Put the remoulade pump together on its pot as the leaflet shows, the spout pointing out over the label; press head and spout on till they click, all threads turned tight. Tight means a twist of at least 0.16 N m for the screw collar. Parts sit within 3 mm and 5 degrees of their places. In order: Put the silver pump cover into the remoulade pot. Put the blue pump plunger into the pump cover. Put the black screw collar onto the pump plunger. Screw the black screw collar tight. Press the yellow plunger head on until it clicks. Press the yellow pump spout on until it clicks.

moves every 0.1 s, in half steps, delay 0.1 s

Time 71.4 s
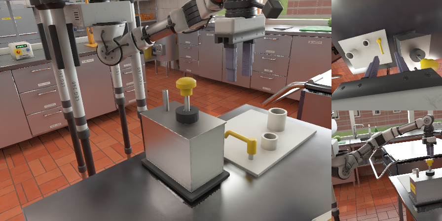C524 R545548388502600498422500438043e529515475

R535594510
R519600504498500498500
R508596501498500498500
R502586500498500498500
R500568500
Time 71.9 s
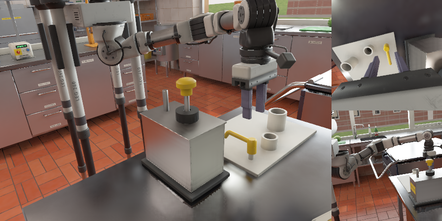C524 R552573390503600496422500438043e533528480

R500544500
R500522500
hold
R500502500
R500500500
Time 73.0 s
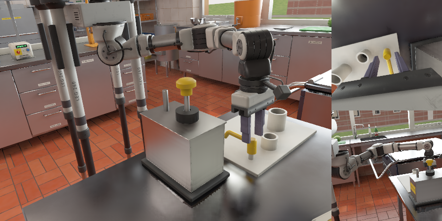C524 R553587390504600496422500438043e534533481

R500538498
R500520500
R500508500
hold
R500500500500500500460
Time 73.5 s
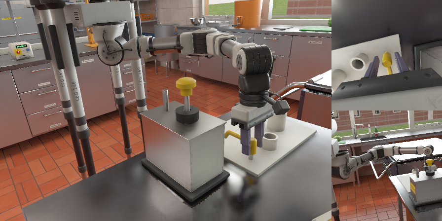C524 R553594390504600496422500438043e535537480

R500500500500500500460
R500500500500500500460
hold
R500500500500500500469
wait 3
R500488500
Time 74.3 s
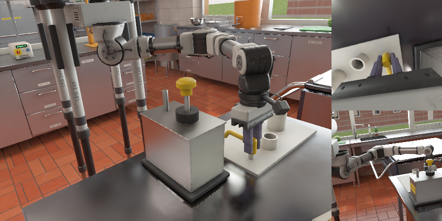C524 R553594389504600496422500438023e535537480

R500472500
R500446500
R500424500
R500408500502500500500
R500398500502500502500
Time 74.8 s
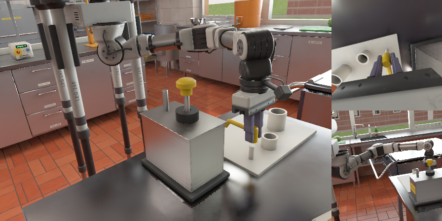C524 R553581389504600496422500438023e534529480

R496394500
R490394501
R474398503502500500500
R454408507502500502500
R431426510502500502500
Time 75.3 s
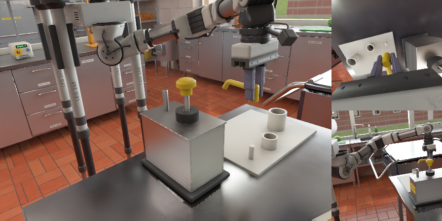C524 R548552390503600497422500438023e530514477

R414444509502500502500
R403460511
R397472511502500502500
R395478513
R395480513502502504500
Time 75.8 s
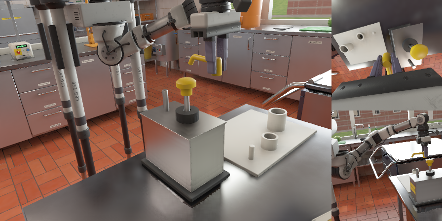C524 R526540392503600498422501438023e528508479

R399488513
R407502510
R428526508502500502500e497496494
R454546505
R478546502
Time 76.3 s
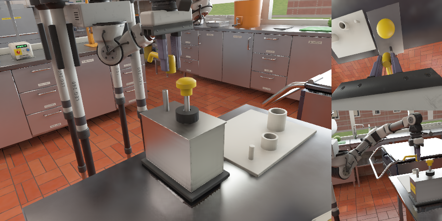C524 R500541395502600500421501439023e526505478

R492534501500500502500
R498516500
hold
hold
R502510498
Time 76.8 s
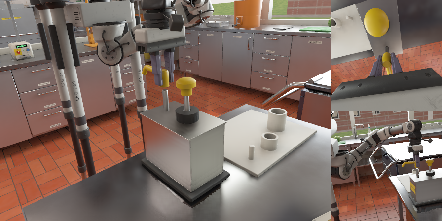C524 R498547396501600500421501439023e527507478

R502518496500502498500
R500524498
R500526500
R500526500
R500526500
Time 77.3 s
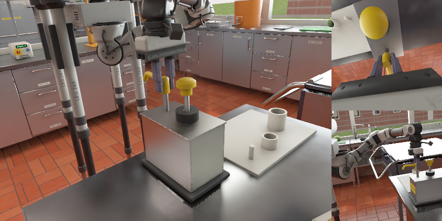C524 R498552395502600500421501439023e528510478

R500526500
R500524500
R500526500
R500524500
R500518500
R500508500
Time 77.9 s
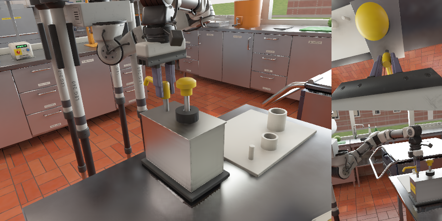C524 R498554395502600499421501439023e529511478

R500502500
R500496500
R500494500
hold
hold
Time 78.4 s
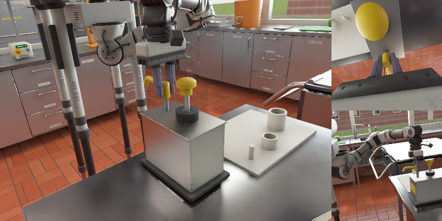C524 R498554395501600500421501439023e529511478

R500496500500500500500
hold
R500500500
R500504500500500500523
hold
hold
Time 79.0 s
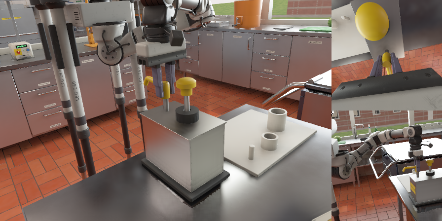C524 R498554395501600500421501439023e529511478

hold
hold
hold
hold
R500488500
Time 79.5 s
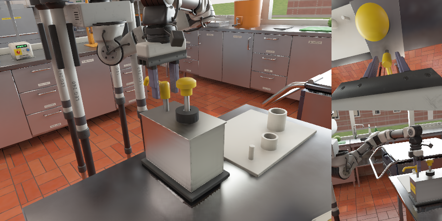C524 R498554395501600500421501439046e529511478

R500472500500500500524
R500448502
R498428504
R490418519
R480418538
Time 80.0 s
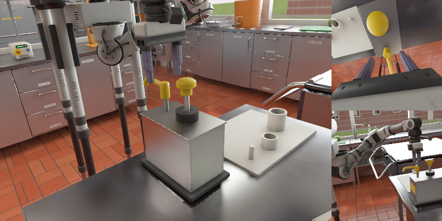C524 R497539397501600500421501439070e526504479

R472436555e488462539
R467460564
R473478551
R483490532
R492498515
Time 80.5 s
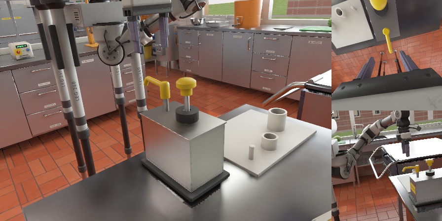C524 R491528410501600500421501439070e525498487

hold
R500500500
hold
hold
hold
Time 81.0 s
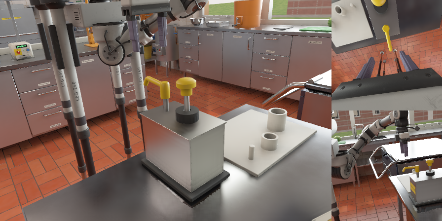C524 R490528411501600500421501439070e525498488

hold
hold
hold
hold
hold
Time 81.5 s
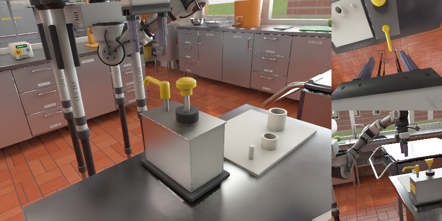C524 R490528411501600500421501439070e525498488

done
